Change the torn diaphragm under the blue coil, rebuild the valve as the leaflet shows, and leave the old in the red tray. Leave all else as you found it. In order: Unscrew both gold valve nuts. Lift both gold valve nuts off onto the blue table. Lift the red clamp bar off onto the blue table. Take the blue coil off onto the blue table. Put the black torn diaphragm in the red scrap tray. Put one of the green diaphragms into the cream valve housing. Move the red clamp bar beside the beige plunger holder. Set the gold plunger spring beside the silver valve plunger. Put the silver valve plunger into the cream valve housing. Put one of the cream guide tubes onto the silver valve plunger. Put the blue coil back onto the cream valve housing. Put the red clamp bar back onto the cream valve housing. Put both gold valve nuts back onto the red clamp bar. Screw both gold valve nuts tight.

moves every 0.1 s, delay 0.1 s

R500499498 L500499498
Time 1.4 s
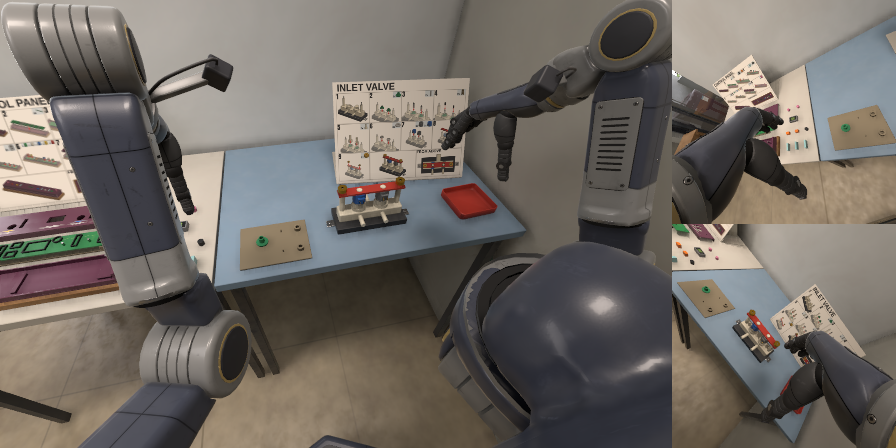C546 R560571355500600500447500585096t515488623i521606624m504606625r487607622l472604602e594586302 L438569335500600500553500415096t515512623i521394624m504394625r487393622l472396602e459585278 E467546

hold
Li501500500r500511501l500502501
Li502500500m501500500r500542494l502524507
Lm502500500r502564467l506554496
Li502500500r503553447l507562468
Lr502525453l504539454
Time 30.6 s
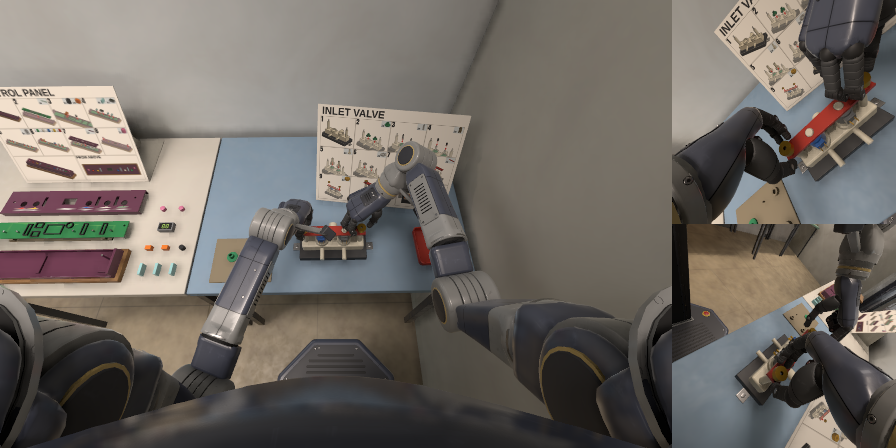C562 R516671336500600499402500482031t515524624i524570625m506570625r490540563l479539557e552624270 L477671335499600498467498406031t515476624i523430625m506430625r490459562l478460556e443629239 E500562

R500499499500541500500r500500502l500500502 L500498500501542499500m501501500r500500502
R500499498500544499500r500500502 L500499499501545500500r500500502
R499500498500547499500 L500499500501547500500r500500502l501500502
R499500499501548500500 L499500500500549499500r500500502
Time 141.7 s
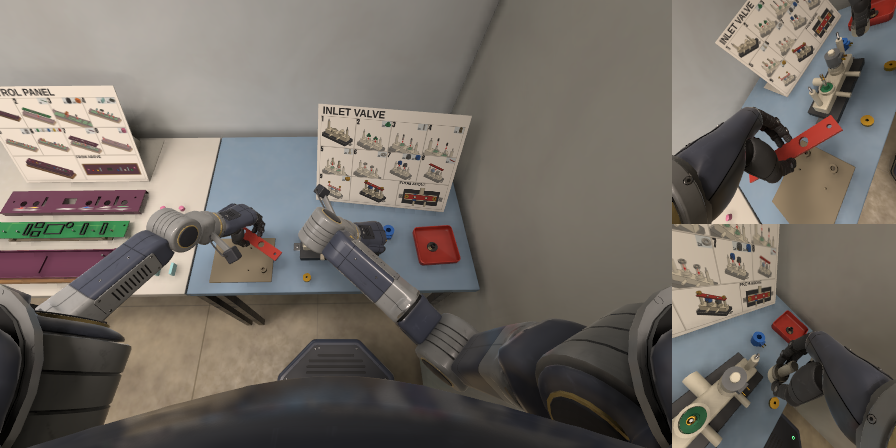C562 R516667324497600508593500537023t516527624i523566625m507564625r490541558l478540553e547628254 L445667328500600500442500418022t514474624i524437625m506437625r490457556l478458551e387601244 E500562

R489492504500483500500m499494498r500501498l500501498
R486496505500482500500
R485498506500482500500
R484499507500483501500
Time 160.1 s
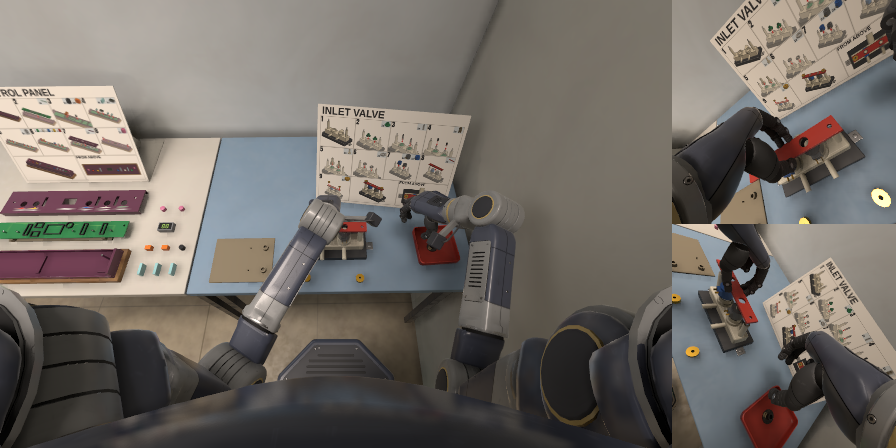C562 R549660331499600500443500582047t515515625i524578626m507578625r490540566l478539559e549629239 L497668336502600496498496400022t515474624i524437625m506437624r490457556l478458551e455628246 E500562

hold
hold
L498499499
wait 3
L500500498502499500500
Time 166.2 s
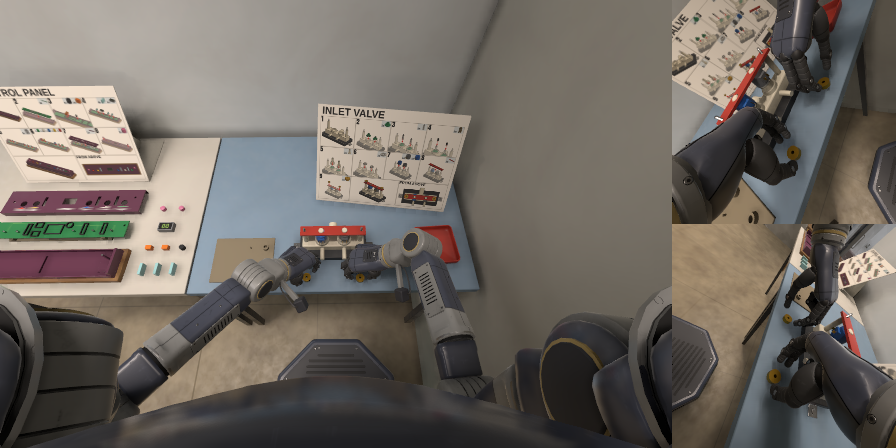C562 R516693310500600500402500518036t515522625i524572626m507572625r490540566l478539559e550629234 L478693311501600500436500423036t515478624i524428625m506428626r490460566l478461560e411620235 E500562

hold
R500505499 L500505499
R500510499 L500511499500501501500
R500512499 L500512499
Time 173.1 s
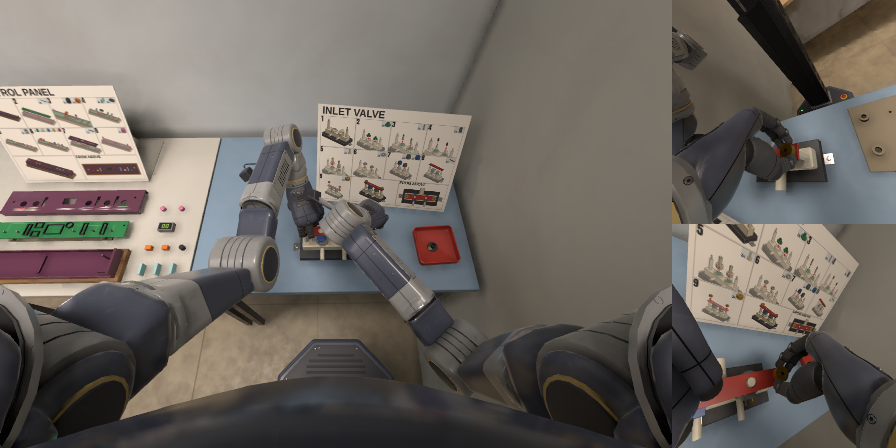C562 R516670336499600501577500564015t513531624i523561626m506561625r490543556l478542551e547627258 L477670336501600500484500599015t517470624i523440625m506439625r490457556l478458551e462610290 E500562

R501500499499513500500t500499500i500501500m500501500 L501500499500512501500t500501500i500499500m500499500
R500500499499484500500t500499500i499503500m500502500 L502500499500483501500t500502500i500498500m500498500
R500500498499460500500t501498500i500504500m500503500 L502500498500460500500t500503500i499497500m500497500
R500500498499450500500t501497500i500504500m500504500 L500499498500450500500t500504500i499497500m500496500e499514482
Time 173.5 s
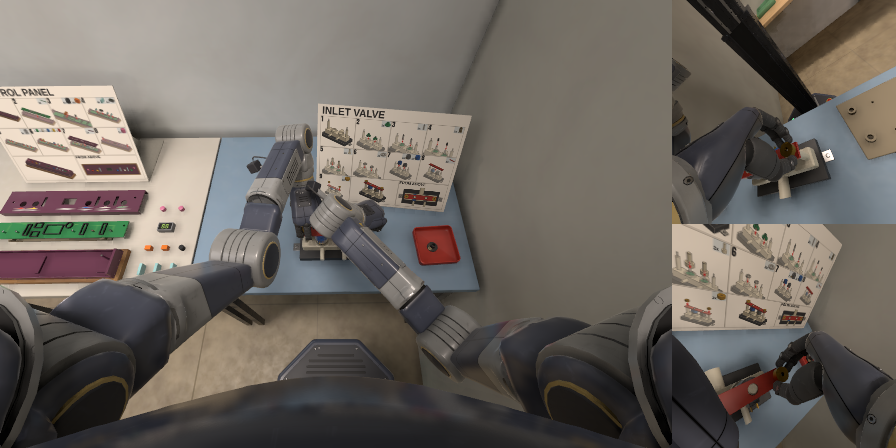C562 R516670336499600500565501576021t513528625i523564626m506563625r490543556l478542551e549628254 L478670335501600499467501594021t517472624i524436625m506436625r490457556l478458551e461612289 E500562

R500499498500449500500t501494500i500506500m500507500r500498503l500499503 L499499499500449501500t499505500i500494500m500495500r500502503l501502502
R500499498501452500500t501496500r500497504 L499500499500453501500t499505500m500496500r500503504l500501503
R501500499501456500500t501498500m501504500r500498507l501498506 L499500499500457500500t498501500m500497500r500502506l501502506
R501500500500458501500t501500500l500499503 L500500499500459500500l500501503
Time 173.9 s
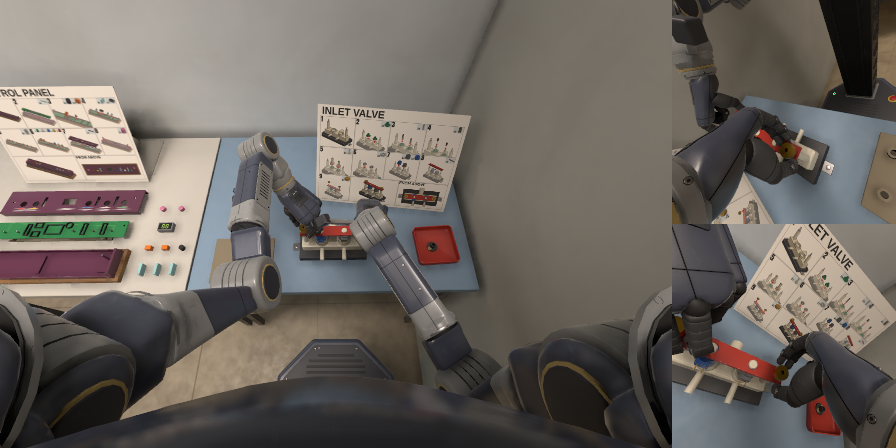C562 R516670336500600499498501600031t514523625i523570626m506570625r490540560l478540554e552629240 L477670336501600500413501548031t516478624i524431625m506431625r490460560l478459554e461619278 E500562

R500499500500460501500r500500504l500500503 L500500499500460500500r500500502
R500499500501460501500r500500502l500500502 L500500499500460500500r500500502l500501503
R501499500501458500500r500500502 L500500498500459500500r500500502l501501503e499513461
R501499499500455500500r500500502 L500500498500455500500
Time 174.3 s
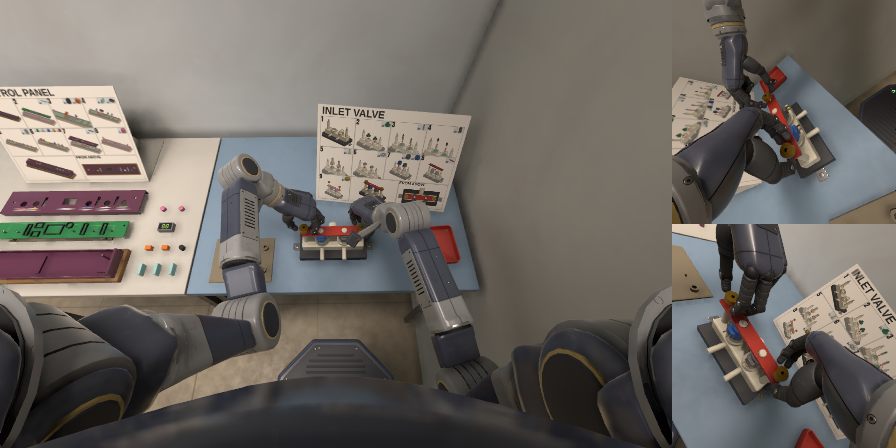C562 R516670336501600500434501575032t515523625i523570626m507570625r490540565l478540558e551629242 L478670336500600500402500480030t515476624i524430625m506431625r490460564l479461558e461625262 E500562

R500499499500452501500l501500501 L500500499500453501500r500500502l500500502
R500499499500453501500 L500499499500454500500r500500502l500500501
R500499499500456500500 L500500499500456500500
R500499499500458500500l500499501 L500500499500459500500
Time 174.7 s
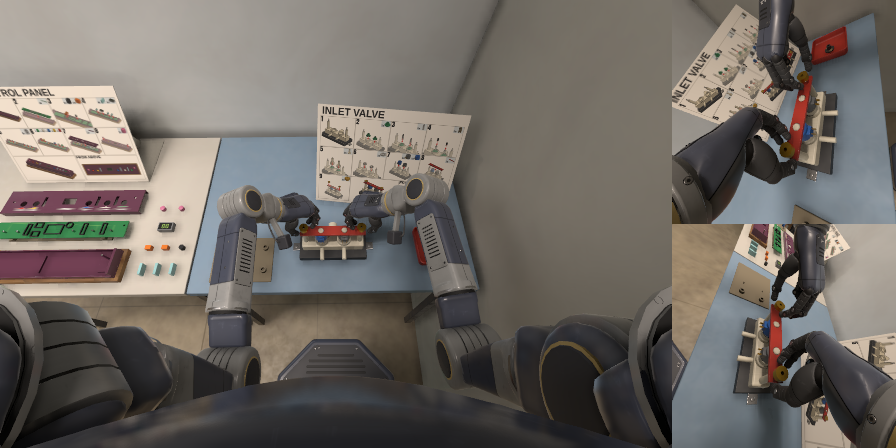C562 R516670336500600500403500524032t515523625i523570626m507570625r490540566l479540559e553627258 L477670336500600499431499427030t515476624i524430625m506431625r490460566l479461560e450629243 E500562

R500499500500460500500 L500500499501460500500
R500499499500461500500 L501499499501461500500
R500499499500460500500 L502499498500460500500
R501500499500459500500 L501499499500459500500
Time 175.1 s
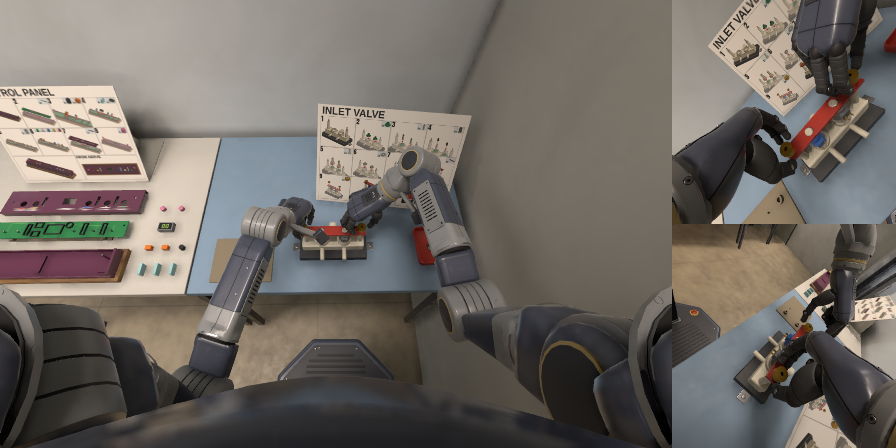C562 R516670336500600501407500464032t515523625i523570626m507570625r490540566l479539560e555621275 L477670335500600500484500401030t515476624i524430625m506431625r490460566l479461560e442629238 E500562

R500500499500458500500 L500500500500457500500
R500499499500453500500 L500500499500452500500
R500499499500448500500t500505500i501495500m500496500 L500500499500447500500t500497500i500504500m501503500
R500499499500446500500t500506500i501494500 L500500499500445500500t500496500m501504500e553492523
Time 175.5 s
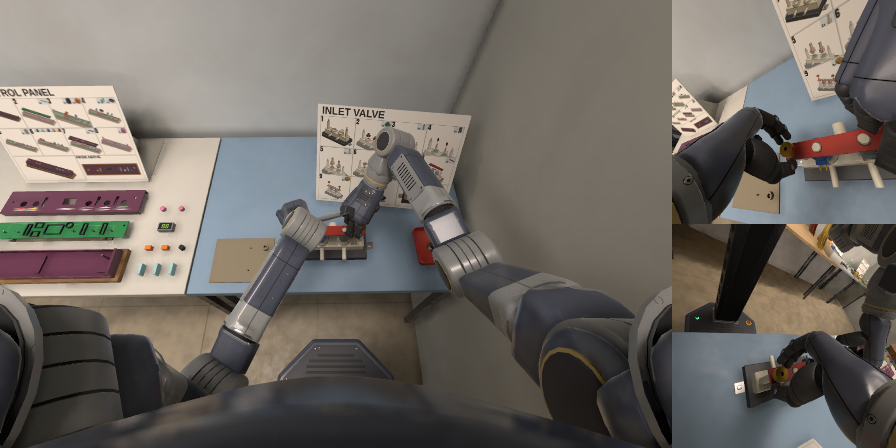C562 R516670336500600500463500407028t515526625i524568626m507568625r490540566l479539560e552611291 L477670336500600501561500421028t515475624i524432625m506432625r490460566l479461560e452629244 E500562

R500499499500450500500i500494500m500495500 L500499499499449501500i500504500
R500498499500469500500t500505500i500494500m500495500 L501499497499468501500t500496500i500505500m500504500
Rt500505500i500494500m500495500 L500499498499488500500t500497500m500504500
Rt500500499i500498499m500495500 Lt500497500i500505500m500505500
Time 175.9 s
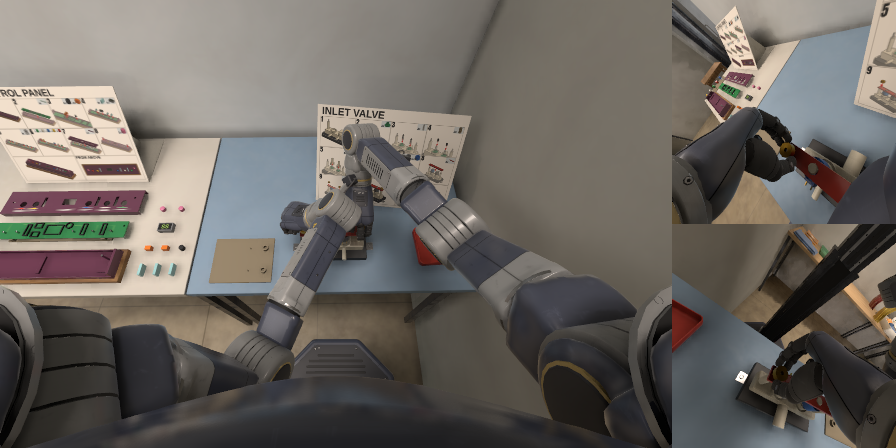C562 R516670335499600500500500400019t515529625i524563626m507564625r490540566l479539560e546604297 L477670335500600500586500450020t515471624i524437625m507435625r490460566l479461560e467626250 E500562

Rt501505498i499496498m500499499 Lt500499500i500501500m500499500
R500500499501500500500t502514496i498493498m499496498r500500498l500501498 L500500498t500494499i499504499m499503499r500500499l500500499
Rt502522493i498489497m499493496r500500497l501500497 Lt501486496i499507498m499507497r500500497l501500497
R500499499500512500500t502522492m499491496l501501497 L500500498500512500500i499508497
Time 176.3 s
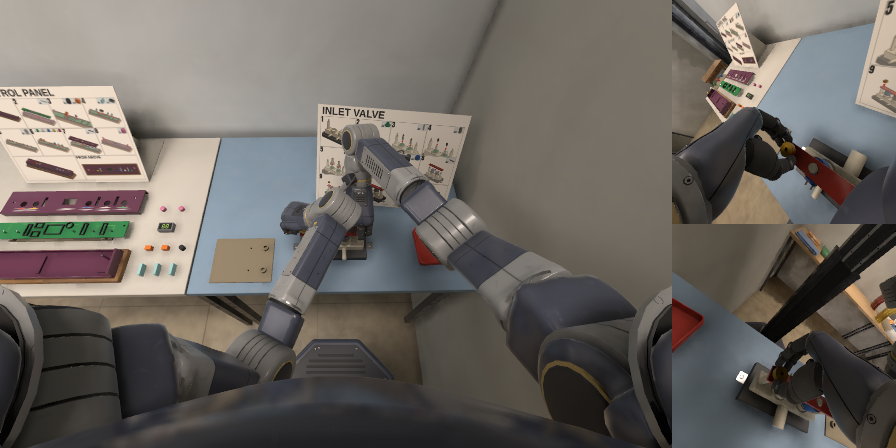C562 R516670336500600501500501400016t515531624i524562626m506563625r490540565l479539558e546605297 L477670335500600500586500450017t515469624i524437626m506436625r490460565l479461559e467625250 E500562

R499499498500534500500t502518494m500492497r500500497l501501497 L500500499500534500500t501486496i499509497m500508497r500500497
R499499498500550500500r500500497 L500500499500550500500r500500497l501500497
R499499498500555500500t503519494i498489496l500500498 L500500498501555500500t501485496i498508498
R499499498500552500500t503521493i498488496m500492497r500500497l500500498 L500500498501552499500t501483495i498509498m500509497r500500497
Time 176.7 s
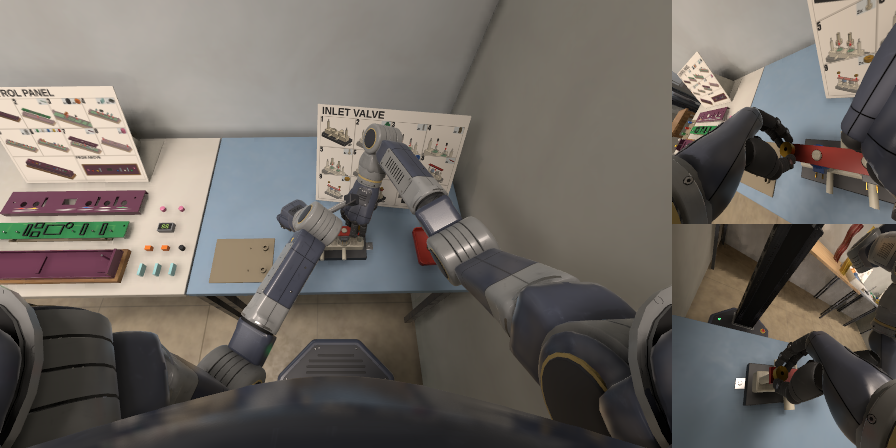C562 R516670336500600500439501421015t514531624i524561626m506562625r490540561l479540555e553613288 L477670335499600500538500408016t515469624i524438625m506437625r490460561l480461555e449629242 E500562

R499499499500547500500l500500498 L500500499500546499500t501481494i498510497r500500497l500500498
R500499499500543500500r500501497l500501498 L500500499500543499500i498512496m500511496l500500498
R500499499500541500500l500501498 L500500499500541500500t502481493i498511496r500499497l500499498
R500499499501539500500 L500500499501540500500
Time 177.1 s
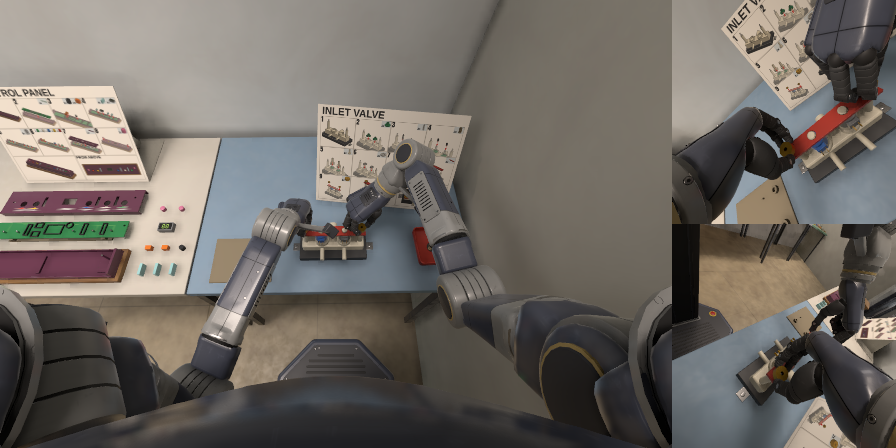C562 R516670336500600500403500476015t514531624i525561626m506562625r490541558l479541552e555623272 L477670335500600499473499404015t515468624i524439625m506437625r491460558l479461553e443629238 E500562

R500499499501539500500i497489496r500501498 L500500499500539500500
R499499499500539500500 L500500498500540500500m500510496r499499499l500499499
R499500499500540500500 L501500498500541499500
R500500499500542500500t504521493m500492496r499501499l500501499 L501500499500543499500
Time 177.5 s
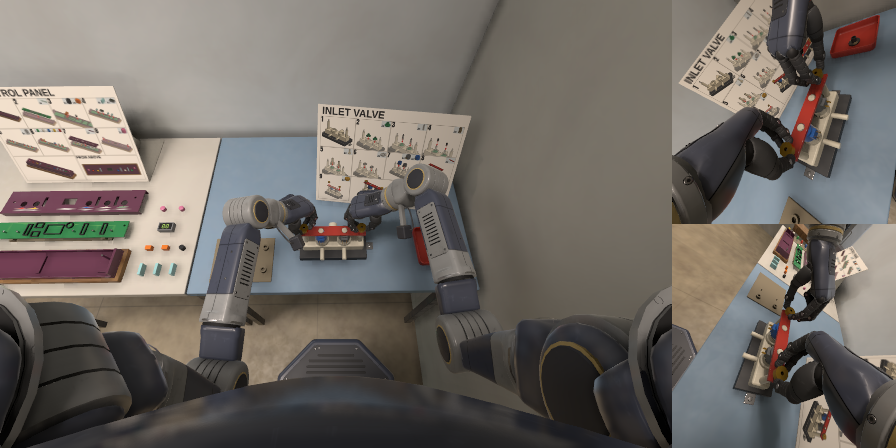C562 R516670336500600499406500535015t514531624i525561626m506562625r490542556l478541552e552628255 L477670336500600500423500436015t515469624i524439625m506438625r490459557l479459552e452629246 E500562

R500500499500546500500 L501500499501547500500r500498499l500499499
R500500500500547500500 L501500499501548500500
R500499499500544500500 L501500499500545500500
R500499499500542500500 L501500499500543500500
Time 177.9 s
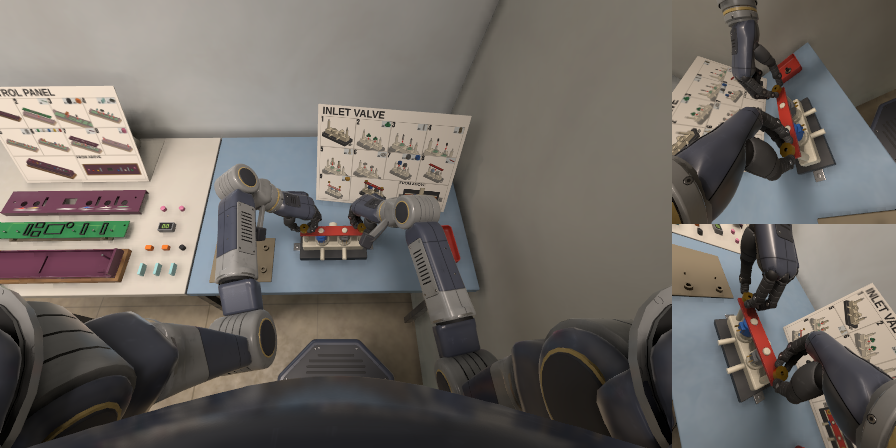C562 R516670336500600499457501590015t515531624i525561626m506562624r490542556l478542551e551629241 L478670336501600500400501507015t515470624i524440625m507438625r490457556l478458551e461624265 E500562

R500500499500541500500 L501499499500542501500
R500500499500541500500 L501499498500541501500
R500500499500541499500 L501500498500541501500
R500500499500543499500 L501500499500543501500
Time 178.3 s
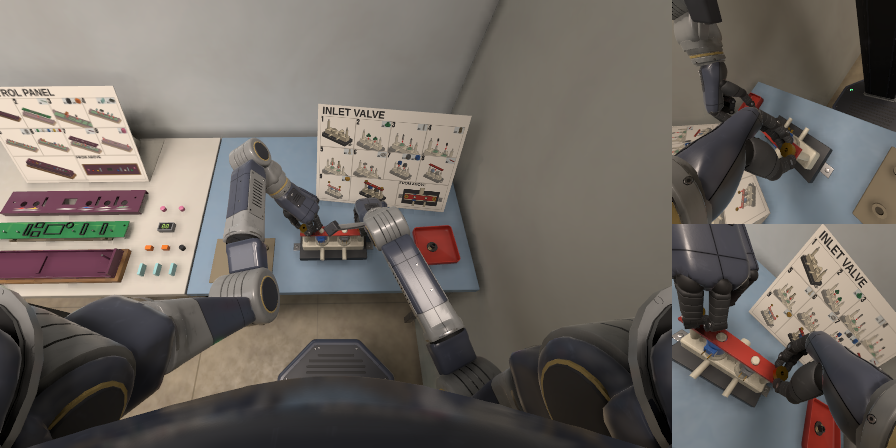C562 R516670336500600499509501600015t514531624i525561626m506562624r490542556l478542551e552629241 L478670336501600500419501558015t516470624i524440625m507439625r490457556l478458551e460618279 E500562

R501499499500546500500 L501500499500546500500
R501500499500550500500 L501500498500549500500
R501500500499553499500 L501500498501552501500t500479493m499508497
R501499499499542499500t502511497i499494498m500496498 L501500498501542501500t500489497i499505498m500504498
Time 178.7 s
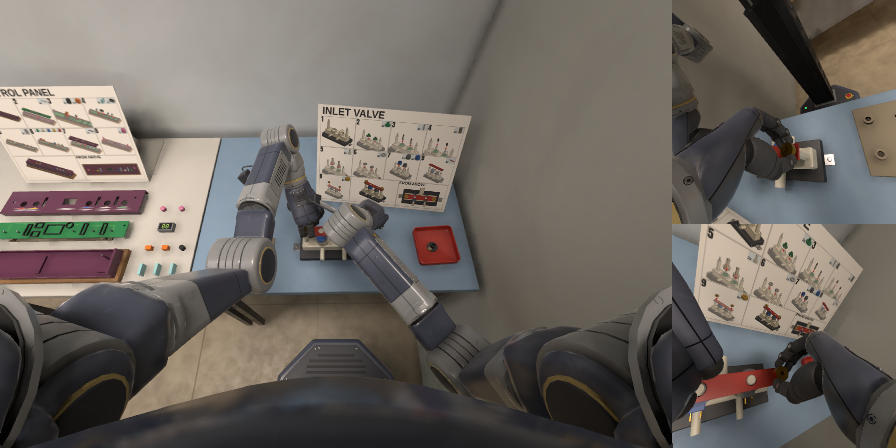C562 R516670336499600501574500568015t514531624i524561625m506562624r490542556l478542551e547628256 L478670336502600500478501598015t516470624i524440625m506439625r490457556l478458551e460611290 E500562

R501499499499520500500t501500500i500501500m500500501 L501499499500520501500t501500500i500500501m501500500
R501499499499493500500t500499500i500502500m500502500 L501499498500492501500t500502500i500499500m501498500e503500500
R501500499499466500500t501498500i500503500m500503500 L501500498500466501500t500503500i500498500m500498500
R501500498499451500500t501497500i500504500m500504500 L500500498500452501500t500503500i500497499m500497500
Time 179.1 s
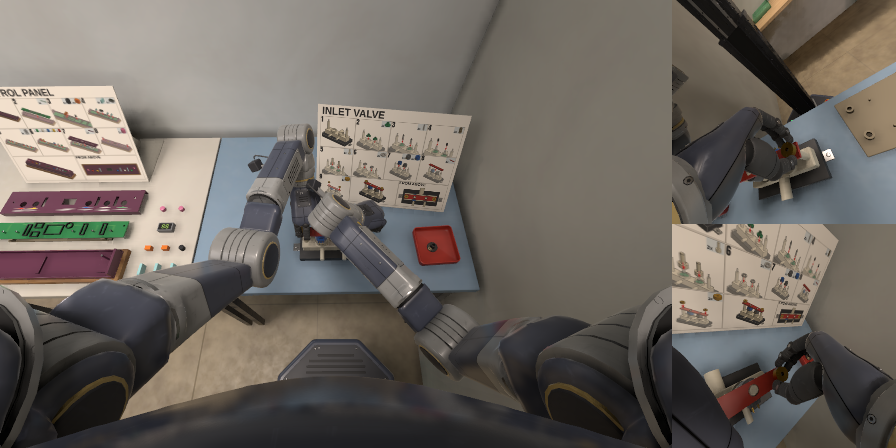C562 R516670336499600500569501572020t514528624i525563625m506565625r490542556l478542551e548628255 L478670335501600499472501596020t516472624i525437626m507437625r490457556l478458551e461611289 E500562

R501500498500449499500t500495500i500508500m500506500r500499502l500499501 L499500499500449501500t500505500i499493500m500494500r500501502l500501501
R501500498500451500500t500495500i499506500m500504500r501497503l501497503 L499500499500451500500t499505500r500503503l500502505
R500500498500455500500t500497500m500502500r500498506l500499504 L500500499500456500500t499502500m499496500r500501505l500501504
R500500499500458500500r500499504l501498504 L500500499500459500500r500501503l500501503e505515471
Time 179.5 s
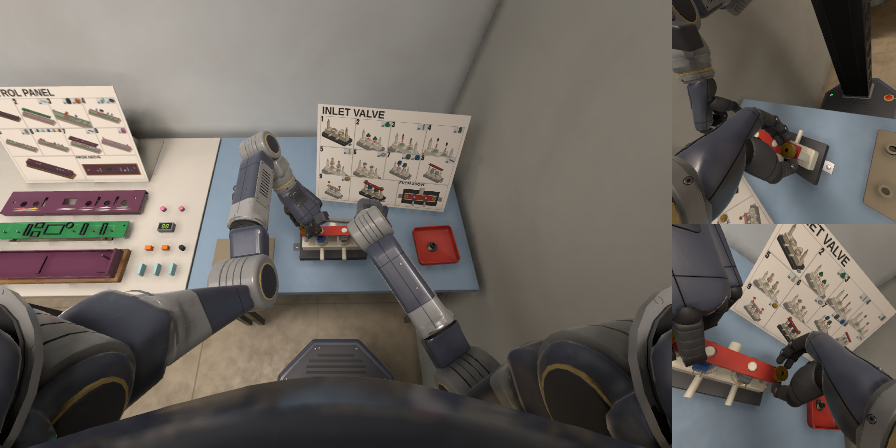C562 R516670336500600499495501600031t514523624i524570626m506570625r490540560l478540554e552629240 L478670336501600500411501546031t516477624i524430626m507431625r490459560l478460555e460619278 E500562

R501500500501460500500r500500503l501499506 L500500499500460500500r500499505l501501504
R501500500501460501500r500500502 L500500499500460500500r500501505l501501504
R501499499500459501500r500500502 L500500499500460501500r500501505l501500504
R501499499500456500500r500500502 L500500498500456501500l500500502
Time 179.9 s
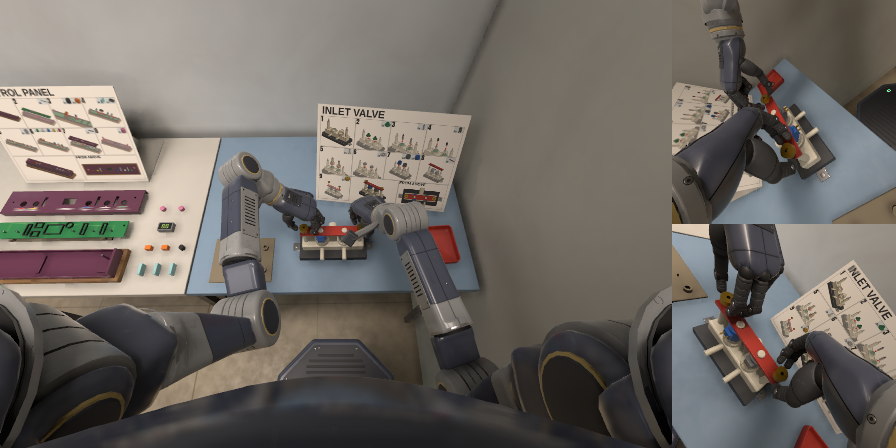C562 R516670336500600499445501583031t514523624i524570626m506569625r490540563l479539559e551629241 L477670336500600500400500494031t516477624i524430626m506430625r490460565l479461559e460625263 E500562

R500499499500452500500r500500502 L500500498500453500500
R499500499500453501500r500500502 L499500499500454500500
R500500499500456501500r500500502 L500500499500456500500
R501499499500457500500e510490543 L500500499500458500500
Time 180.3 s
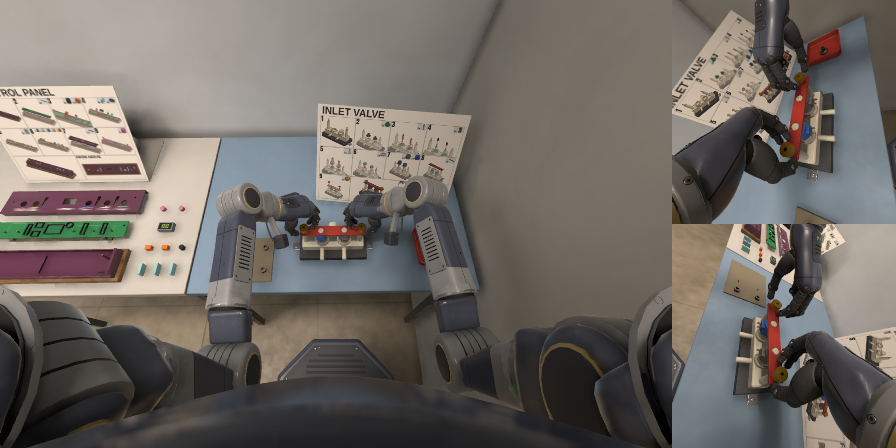C562 R516670336500600500404500529031t514523624i524570626m506569625r490540565l479539559e553628256 L477670336500600499427499431031t516477624i524430626m506430625r490460566l478461559e451629244 E500562

R501499499500459500500 L501499499501459500500
R501500499500461500500 L501499499501460500500
R500500499500460500500 L501500498500461500500
R500499499500459499500 L501500499500459500500
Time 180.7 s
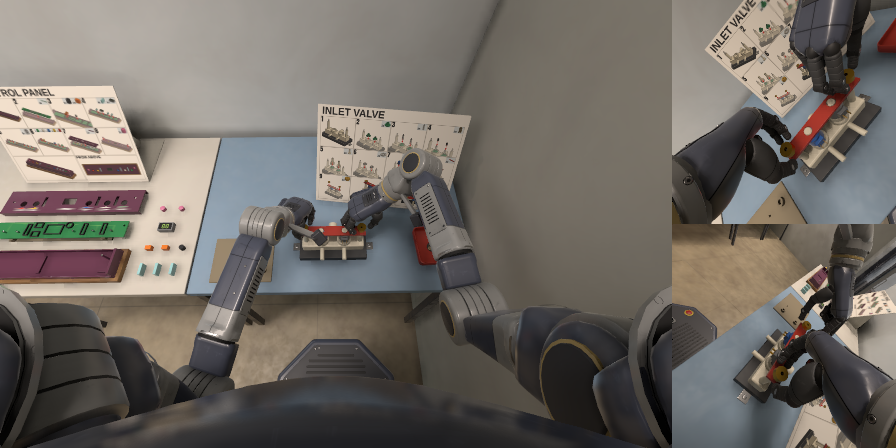C562 R516670336500600501408500461031t514523624i524570626m506569625r490540566l479539559e556622274 L477670335500600499487499401031t516477624i524430626m506430625r490460566l478461559e442629238 E500562

R500499499500459499500 L501499500500458500500
R500499499500455500500 L500499499500454500500
R500499499500450500500t501502500i500498500m500499500 L500500499500449500500t499498500i500503500m500502500
R500499499500447500500t501506500i500495500m500496500 L500500499500446500500t499495500i500506500m500505500e548495523
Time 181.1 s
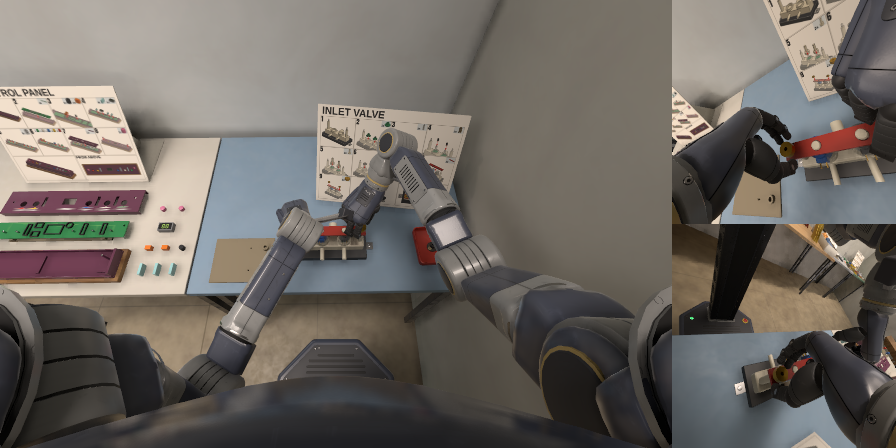C562 R516670336500600501448501415031t515524624i524570626m506569625r490540566l479539559e553611290 L477670336500600500547500412030t515476624i524431626m506431625r490460566l478461559e450629244 E500562

R500499499500446500500i500495500 L500500499499445501500i500506500
R500499499500462500500t500505500i500494500m500496500 L501500497499461501500t500495500i500506500m500505500
R500499499500484500500t500505500i500494500m500496500 L500498498499483501500t500496500i500506500m500505500
Ri500494500m500496501 L500499498499496500500t500496500i500506500m501500500
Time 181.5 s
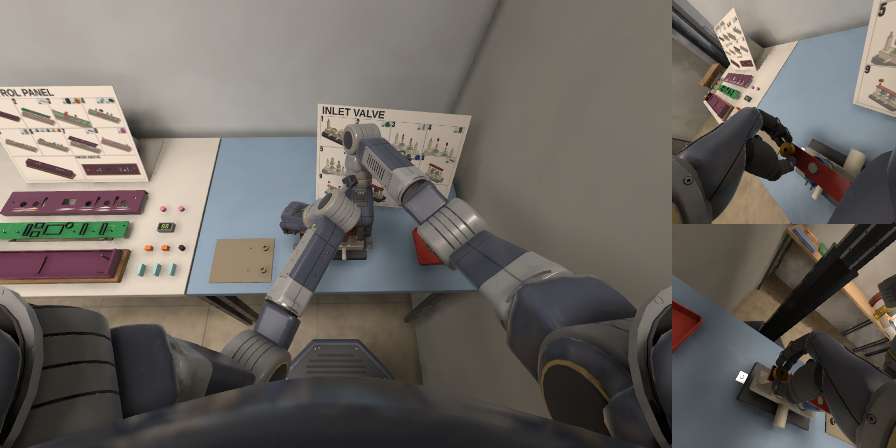C562 R516670335500600500501500400019t515530625i524563626m506565625r490540566l479539559e546604297 L477670335500600500587500450019t515471625i524437626m506436626r490460566l478461559e466626250 E500562

Rt500501499i500498499m500499500 L500500498t500499499i499503499m500501499
Rt500509497i499496498m500497498r500500499l500500499 Lt501491497i498506497m500505497r500500499l500500499
Rt501518494i498493497m500494496r500500497l500500497 Lt502484495i498510496m499509497r500500497l501500497
Rt501516495m500494497l501500497 Lt502480493i498513495m500510496
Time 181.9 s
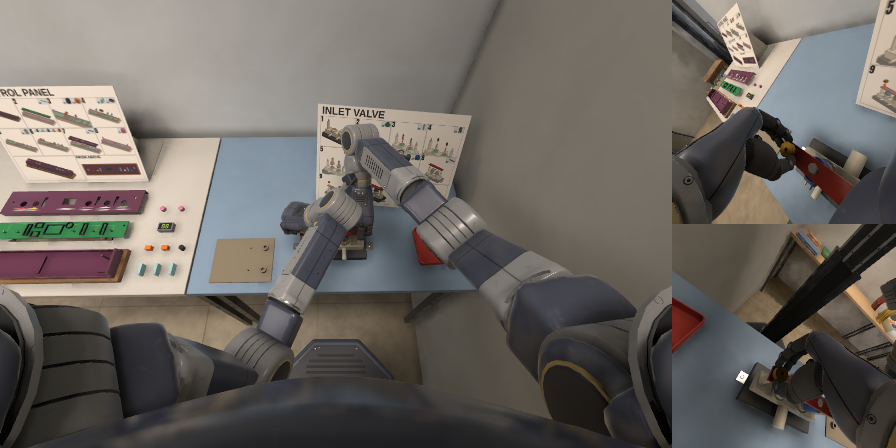C562 R516670336500600500500500400017t515531624i524562625m506564625r490540565l479539558e546604297 L477670335500600500587500450017t515469624i524438626m506437625r490460565l479461558e466626251 E500562

R499499498i499493498r500500497 Lt502481494i498512496r500500497l501499497
Rt501514496r500500497l501501497 Lt502487496i498509497m500506498r500500497l501499497
hold
R499499498t501517495i498492498m499493498r500500497 Lt502485495i498510497m499507497r500500497l500500498
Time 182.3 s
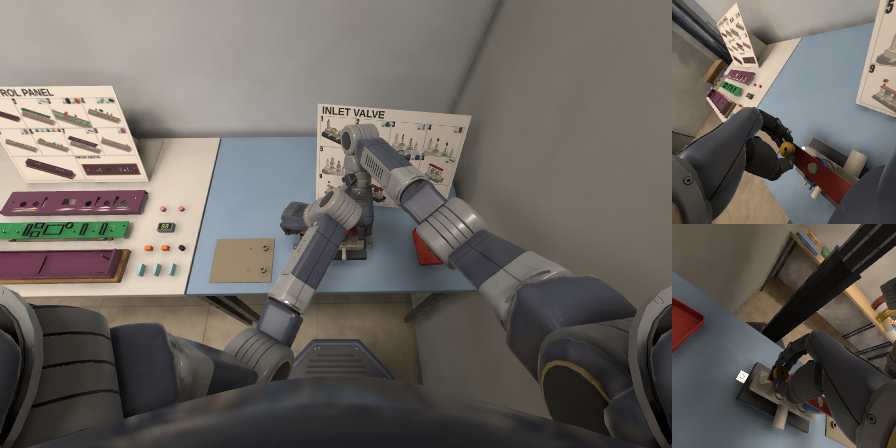C562 R516670335500600500500500400016t515531624i524561625m507564624r490540561l479540554e546604297 L477670335500600500587500450016t515469624i525438625m506438625r491460561l479460554e466626251 E500562

Rt502519494i498491497m499492497r500500497l500500498 Lt502482495i497511497m500508497r500500497l500500498
R499499498500507500500t502520493i498490497m499491497l500500498 L500499498500507500500t502482494i497511496l500500498
R499499498500528500500r500501498 L499500498500527500500t502487496i498509497m500506498r500499498l500499498
R499499498500546500500l500501499 L499500498500546499500t501488497
